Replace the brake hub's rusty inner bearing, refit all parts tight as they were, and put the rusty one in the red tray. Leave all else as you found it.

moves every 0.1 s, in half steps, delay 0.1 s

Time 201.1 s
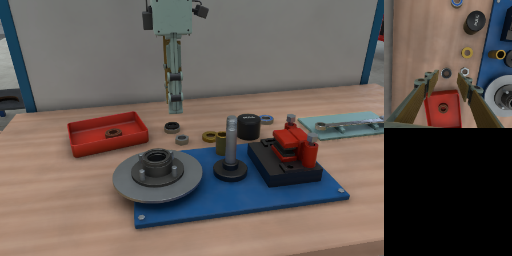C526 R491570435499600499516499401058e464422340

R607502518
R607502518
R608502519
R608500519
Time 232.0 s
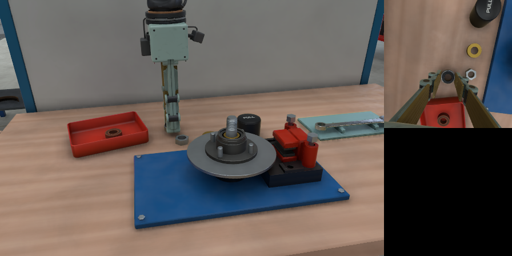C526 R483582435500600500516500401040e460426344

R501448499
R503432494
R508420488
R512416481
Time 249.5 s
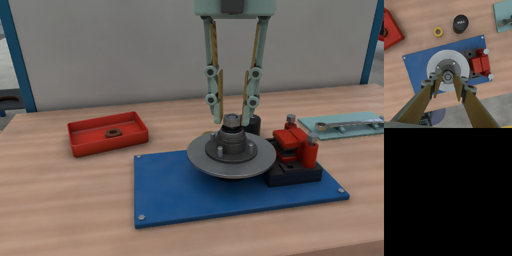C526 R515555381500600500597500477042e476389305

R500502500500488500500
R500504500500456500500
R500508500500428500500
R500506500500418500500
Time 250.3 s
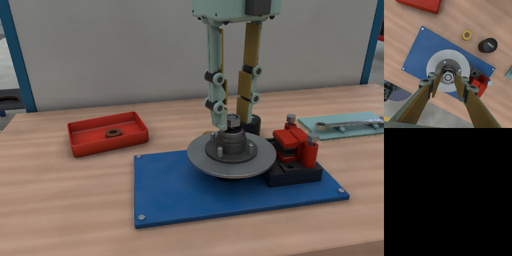C526 R515556381500600500577500564042e476390305

R500500500500418500500
R500500500500418500500
R500500500500418500500
R500500500500418500500
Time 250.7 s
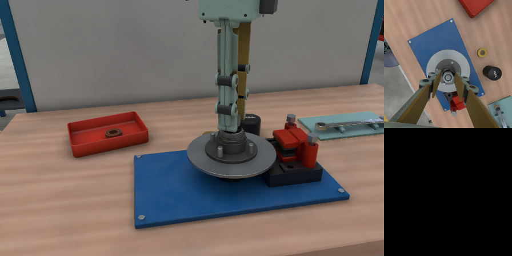C526 R515556381500600500526500597042e476390305

R500500500500418500500
R500500500500418500500
R500500500500418500500
R500500500500418500500
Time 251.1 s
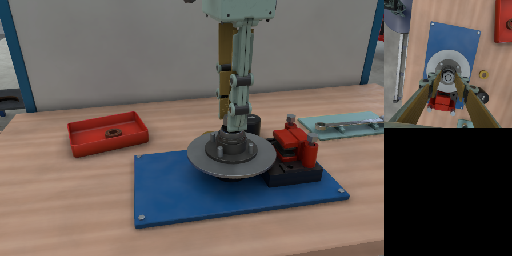C526 R515556381500600500465500594042e476389305

R500500500500418500500
R500500500500420500500
R500500500500418500500
R500500500500418500500
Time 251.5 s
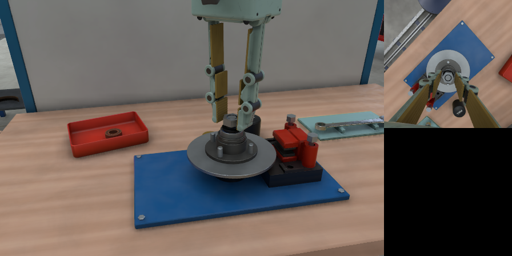C526 R515556381500600500417500556042e476389305

R500500500500418500500
R500500500500418500500
R500500500500418500500
R500500500500418500500
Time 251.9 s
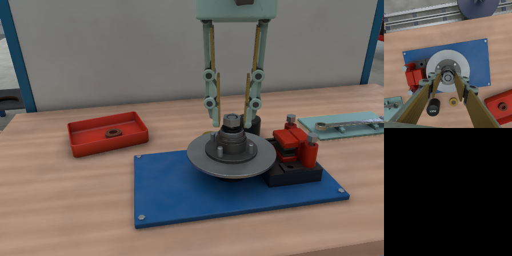C526 R515556381500600500400500497042e476389305

R500500500500418500500
R500500500500418500500
R500500500500418500500
R500500500500418500500
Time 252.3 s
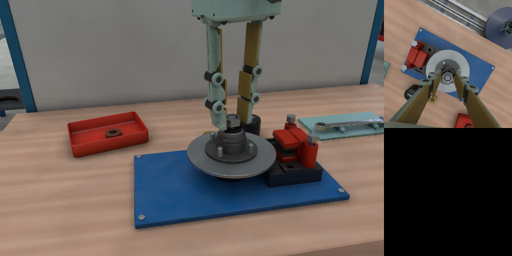C526 R515556381500600500420500440042e476389305

R500500500500418500500
R500500500500418500500
R500500500500418500500
R500500500500418500500
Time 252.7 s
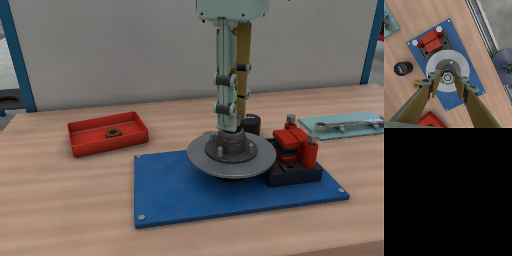C526 R515556381500600500470500405042e476389305

R500500500500420500500
R500500500500418500500
R500500500500436500500
R500500500500470500500
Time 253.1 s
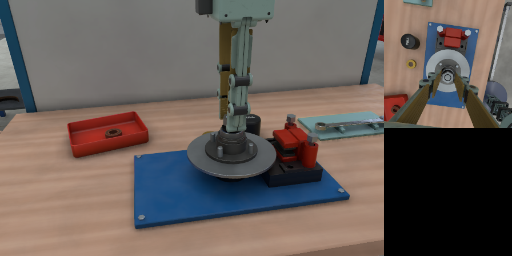C526 R515556381500600500526500403042e476389305

hold
hold
hold
R500500500500500500460
R500500500500500500460
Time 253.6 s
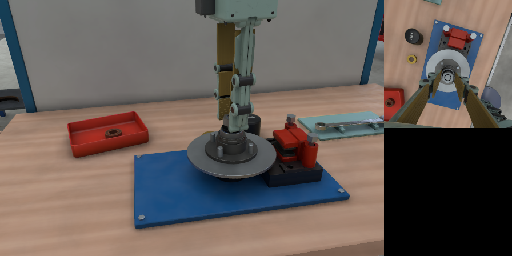C526 R515556381500600500529500404042e476390305

R500500500500500500460
hold
R500500500500500500470
hold
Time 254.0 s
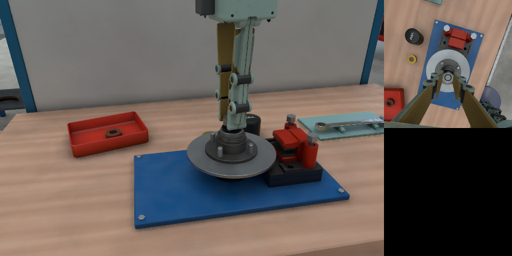C526 R515556381500600500529500404029e476390306

hold
hold
R500500500500518500500
R500500500500552500500
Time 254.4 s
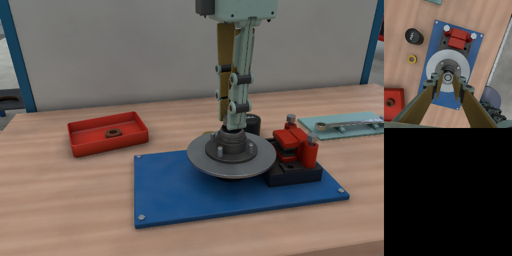C526 R515556381500600500524500403028e476390306

R500500500500576500500
R501500499500582500500
R500500497500582500500
R499500499500582500500
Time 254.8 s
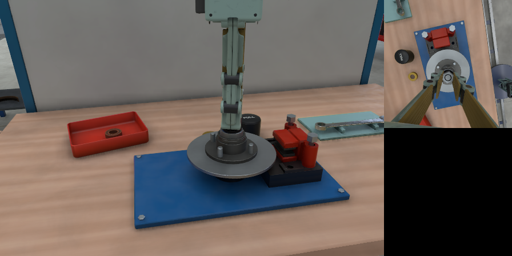C526 R515556381500600500466500406028e476390305

R499500499500582500500
R500500497500582500500
R500500497500582500500
R500500497500582500500
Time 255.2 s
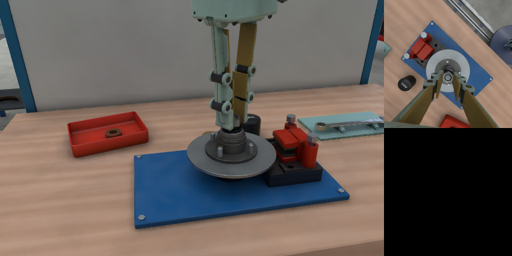C526 R515556381500600500418500443028e476390305

R499500499500582500500
R499500499500582500500
R500500497500582500500
R500500497500582500500
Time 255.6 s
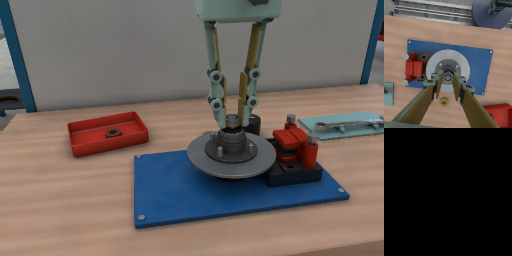C526 R515556381500600500400500501028e476390305

R500500497500582500500
R499500499500582500500
R499500499500582500500
R499500499500582500500
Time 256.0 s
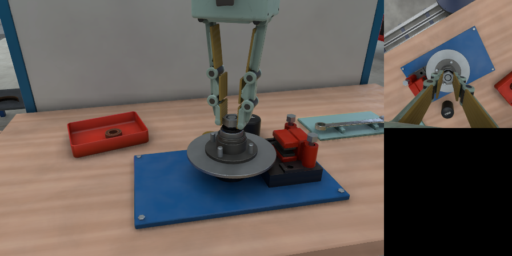C526 R515556381500600500419500559028e476390305

R499500499500582500500
R499500499500582500500
R499500499500582500500
R499500499499582501500
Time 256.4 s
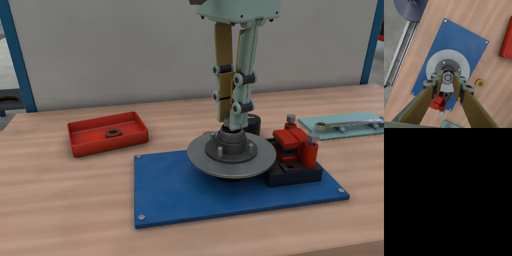C526 R515556381500600500469500595028e476390305

R499500499499582501500
R499500499500584500500
R499500499499584501500
R499500499499582501500
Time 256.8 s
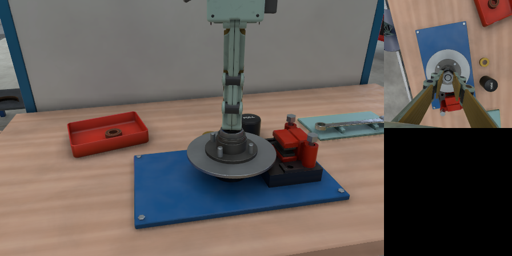C526 R515556381500600500530500595028e476390306

R499500499500582500500
R499500499499582501500
R499500499499582501500
R499500499500582500500
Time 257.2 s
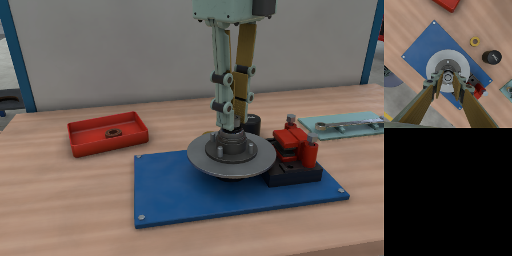C526 R515556381500600500580500560028e476390305

R499500499499582501500
R499500499500582500500
R499500499500582500500
R500500500499582501500
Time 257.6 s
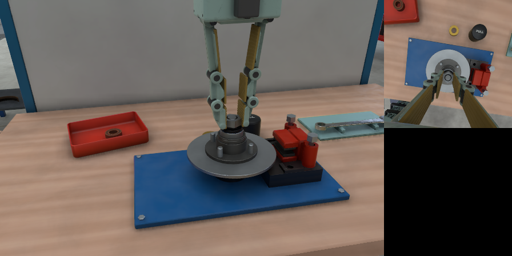C526 R515556381500600500600500503028e476390306

R500500500500558500500
R500500500500524500500
hold
hold
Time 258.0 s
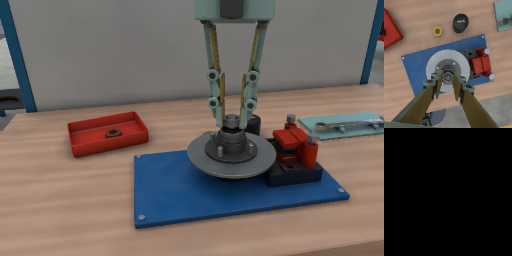C526 R515556381500600500597500477028e476390306

R500500500500500500514
hold
hold
hold
hold
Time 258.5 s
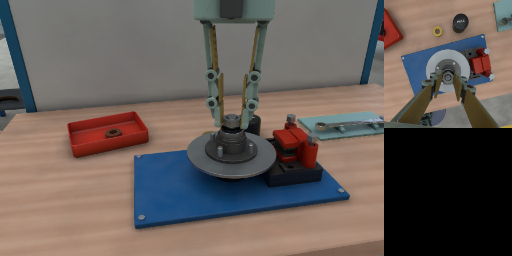C526 R515556381500600500597500477042e476390306

hold
R500500500500490500500
R500500500500458500500
R500500500500430500500
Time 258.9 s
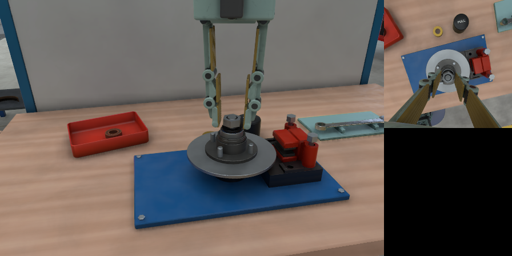C526 R515556381500600500599500483042e476390306

R500500500500418500500
R500500500500418500500
R500500500499418501500
R500500500499418501500
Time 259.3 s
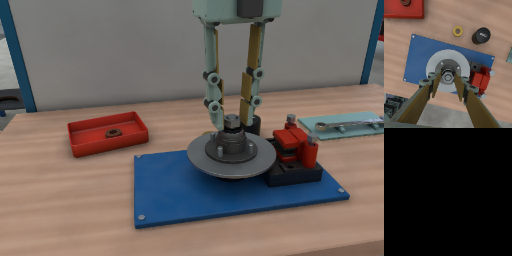C526 R515556381500600500591500542042e476390306

R500500500500418500500
R499498499500418500500
R500498500500418500500
R500500500500418500500
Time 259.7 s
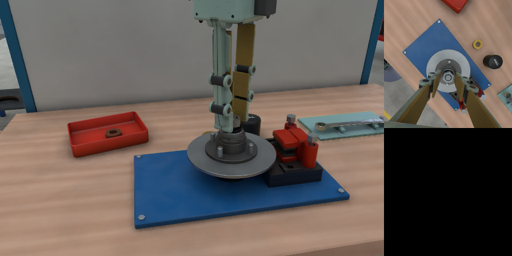C526 R515556381500600500549500587042e476390306

R500502500500418500500
R500500500500418500500
R500500500500418500500
R500500500500418500500
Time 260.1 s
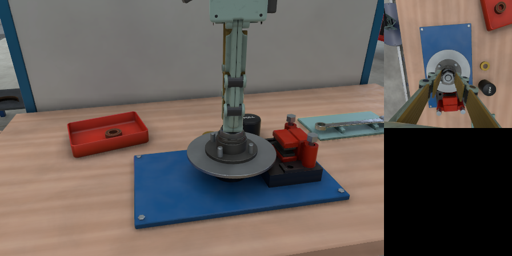C526 R515556381500600500489500599042e476390306

R500500500500418500500
R500500500500418500500
R500500500500418500500
R500500500500418500500
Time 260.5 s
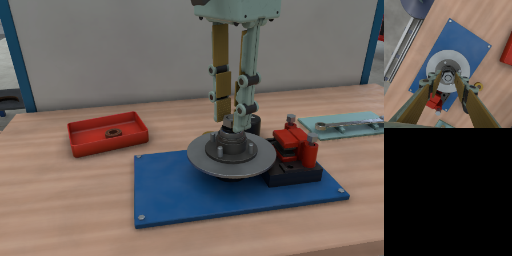C526 R515556381500600500434500575042e476390305

R500500500500418500500
R500500500500418500500
R500500500500418500500
R500500500500418500500
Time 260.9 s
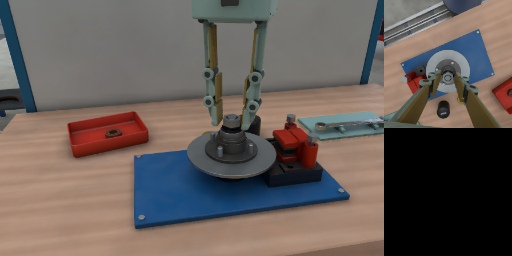C526 R515556381500600500402500522042e476389305

R500500500500418500500
R500500500500418500500
R500500500500418500500
R500500500500418500500
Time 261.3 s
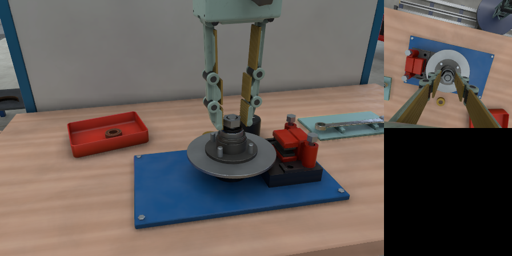C526 R515556381500600500408500461042e476389305

R500500500500418500500
R500500500500418500500
R500500500500418500500
R501500501500418500500
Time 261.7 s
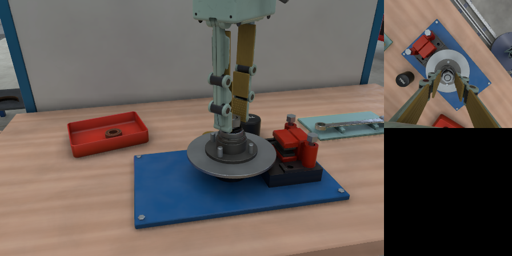C526 R515556381500600500448500415042e476390305

R500500500500418500500
R500500500500418500500
R500500500500420500500
R500500500500434500500
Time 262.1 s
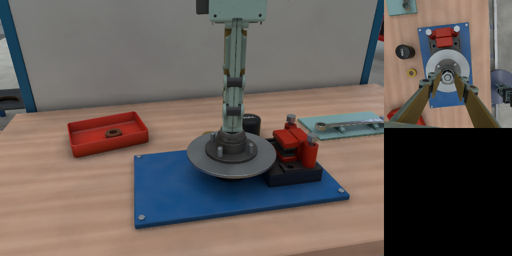C526 R515556381500600500507500400042e476390306

R500500500500466500500
R500500500
hold
hold
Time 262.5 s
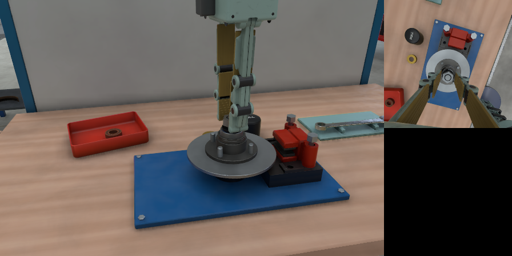C526 R515556381500600500529500404042e476390306

R500500500500500500460
R500500500500500500460
R500500500500500500460
R500500500500500500466
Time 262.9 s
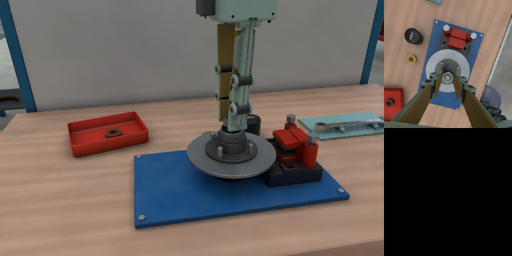C526 R515556381500600500529500404029e476390306

hold
hold
hold
hold
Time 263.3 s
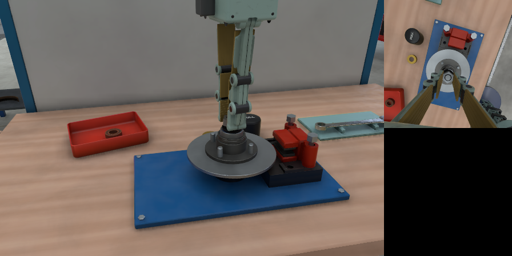C526 R515556381500600500529500404028e476390306

R500500500500516500500
R500500500500548500500
R500500500500574500500
R501500499500582500500
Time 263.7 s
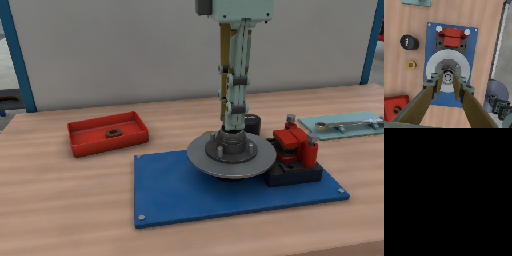C526 R515556381500600500498500400028e476390306

R501500499500582500500
R500500497500582500500
R499500499500582500500
R499500499500582500500
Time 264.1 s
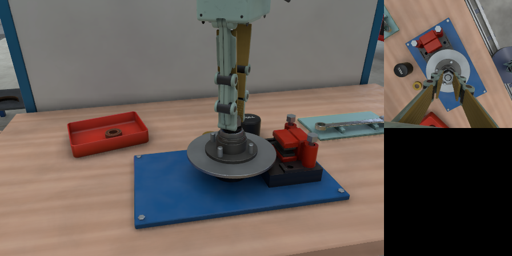C526 R515556381500600500440500420028e476390306

R500500497500582500500
R500500497500582500500
R500500497500582500500
R500500497500582500500
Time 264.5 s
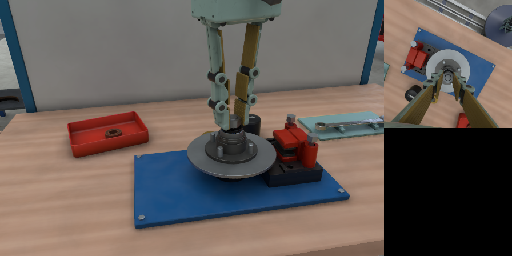C526 R515556381500600500405500469028e476390306

R500500497499582499500
R500500497499582499500
R499500499500582500500
R499500499500582500500
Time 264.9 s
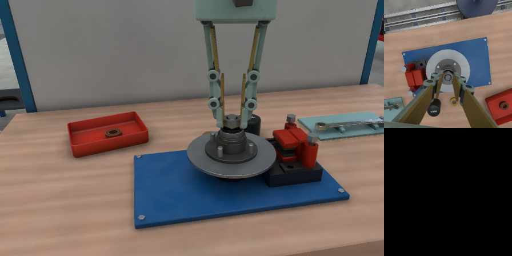C526 R515557381500600500405500530028e476390306

R500500497499582501500
R500500497499582501500
R499500499500584500500
R499500499499584501500
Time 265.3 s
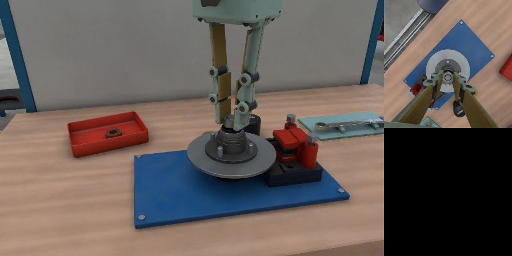C526 R515557381500600500440500580028e476390306

R499500499499582501500
R499500499500582500500
R499500499499582501500
R499500499499582501500
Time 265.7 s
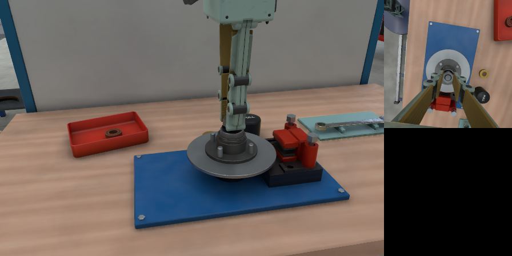C526 R515557381500600500498500600028e476390306

R499500499500582500500
R499500499499582501500
R499500499499582501500
R499500499500582500500
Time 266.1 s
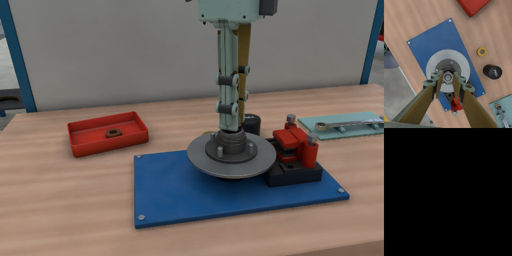C526 R515557381500600500556500583028e476390306

R499500499500582500500
R499500499500582500500
R499500499500582500500
R499500499500584500500
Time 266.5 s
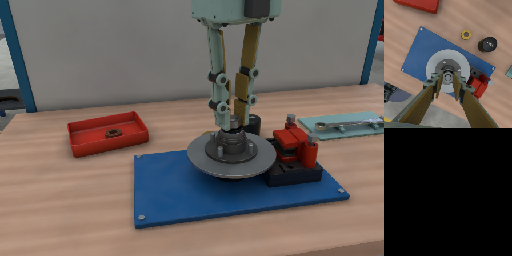C526 R515557381500600500594500535028e476390306

R500500500500582500500
R500500500500582500500
R500500500500560500500
R500500500500528500500
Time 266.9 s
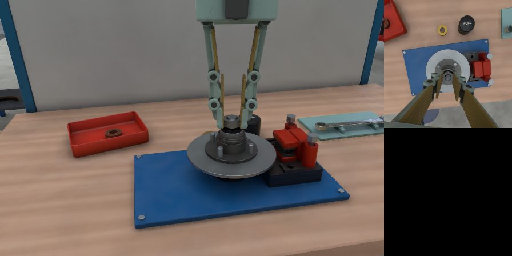C526 R515557381500600500598500480028e476390306

hold
hold
R500500500500500500514
hold
hold
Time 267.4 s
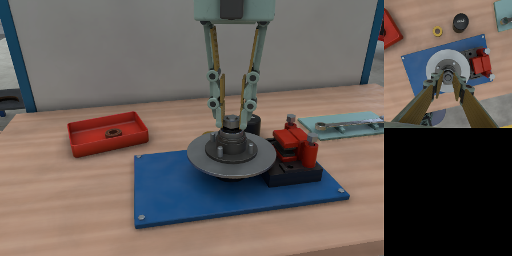C526 R515557381500600500597500477030e476390306

hold
R500500500500492500500
R500500500500462500500
R500500500500432500500
